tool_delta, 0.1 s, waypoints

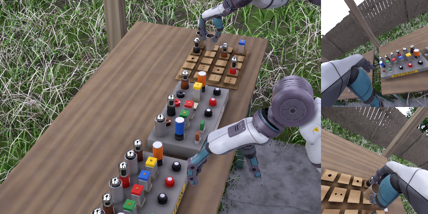R 203 965 1769, 0 100 0, -78 0 63, 28, tips 22 35 152, 34 84 155, 8 84 154. L 134 753 729, 0 100 0, 100 0 0, 119, tips 22 14 152, 30 -130 154, 6 -130 154. Base. Camera 1062, -1 61 79, 100 2 0

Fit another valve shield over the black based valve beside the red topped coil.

R565480468500500499485t502523493i498486496m500488496 L500500500 B500500500
